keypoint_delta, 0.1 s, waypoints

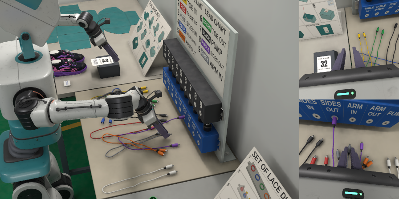R 44 1161 1354, 49 87 10, 19 0 -98, 12. L -193 1026 1793, 48 86 13, 27 0 -96, 27. Base. Camera 2047, -1 58 81, 100 2 0

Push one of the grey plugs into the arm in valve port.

R509460505501500488497499512 L500500499501500500501500500 B500500500
